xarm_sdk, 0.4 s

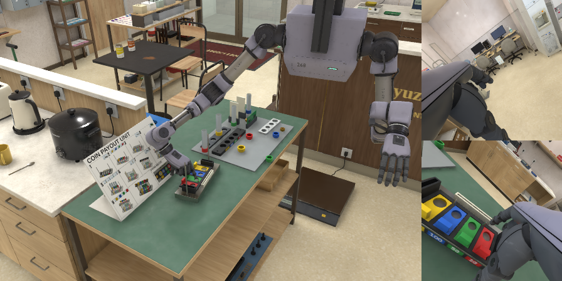R 374 -487 79, 1 5 -100, -3 100 5, 69, tips 15 -11 123, 26 103 125, 5 43 74, -11 40 66, -27 38 59. L 470 294 367, 34 -3 -94, -94 -3 -33, 96, tips 15 12 123, 26 -105 124, 5 -106 125, -16 -106 122, -40 -102 103. Base. Camera 1554 185 1116, -77 -35 -53, -40 92 -3
right.set_servo_cartesian([374.5, -487.1, 78.6, 177.3, 0.8, -178.1])
right.set_gripper_position(609)
right.move_thumb(15.1, -10.8, 123.3)
right.move_index(25.6, 102.8, 125.3)
right.move_middle(5.0, 43.2, 74.4)
right.move_ring(-11.3, 39.9, 65.9)
right.move_little(-27.1, 37.6, 59.1)
left.set_servo_cartesian([470.5, 293.6, 367.0, -160.4, -2.4, -89.2])
left.set_gripper_position(850)
left.move_thumb(15.0, 12.0, 123.1)
left.move_index(25.9, -105.4, 124.4)
left.move_middle(5.0, -106.2, 125.3)
left.move_ring(-16.1, -106.3, 121.7)
left.move_little(-39.7, -102.0, 103.2)
base.move(0.0, 0.0, 0.0)

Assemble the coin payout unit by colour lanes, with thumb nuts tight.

right.set_servo_cartesian([379.5, -489.2, 150.4, 177.2, 1.6, -180.9])
right.set_gripper_position(411)
right.move_thumb(15.1, 4.7, 124.2)
right.move_index(24.0, 85.8, 125.6)
right.move_middle(5.0, 43.2, 74.0)
right.move_ring(-11.5, 39.9, 65.4)
right.move_little(-27.5, 37.4, 58.4)
left.set_servo_cartesian([470.4, 293.5, 367.0, -160.4, -2.4, -89.3])
base.move(0.0, 0.2, 0.0)
